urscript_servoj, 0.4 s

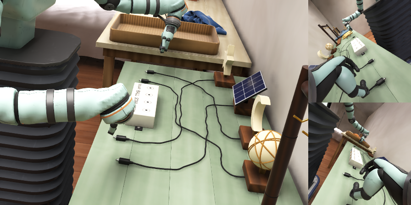R joints 4 39 -5 102 118 -93 -28, 349 -236 96, -14 32 -94, 36 90 26, 16, tips 14 19 90, 14 59 91, 5 37 62. L joints 32 43 4 55 125 -137 -39, 429 422 98, -21 -4 -98, -9 100 -2, 16, tips 14 -19 91, 14 -59 91, 5 -37 62. Torso joints 287. Camera 439 -1141 605, -1 90 -43, 99 6 12
servoj([0.0698, 0.6853, -0.0835, 1.7841, 2.0535, -1.6170, -0.4911]) # right
rq_move(205) # right
set_thumb([0.014, 0.019, 0.090]) # right
set_index([0.014, 0.059, 0.091]) # right
set_middle([0.005, 0.037, 0.062]) # right
servoj([0.5527, 0.7435, 0.0704, 0.9576, 2.1877, -2.3876, -0.6888]) # left
rq_move(204) # left
set_thumb([0.014, -0.019, 0.091]) # left
set_index([0.014, -0.059, 0.091]) # left
set_middle([0.005, -0.037, 0.062]) # left
set_torso([0.287])

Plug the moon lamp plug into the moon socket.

set_index([0.014, 0.060, 0.092]) # right
set_middle([0.005, 0.036, 0.063]) # right
servoj([0.5911, 0.7362, 0.0489, 0.8854, 2.1663, -2.4177, -0.7348]) # left
rq_move(203) # left
set_index([0.014, -0.060, 0.092]) # left
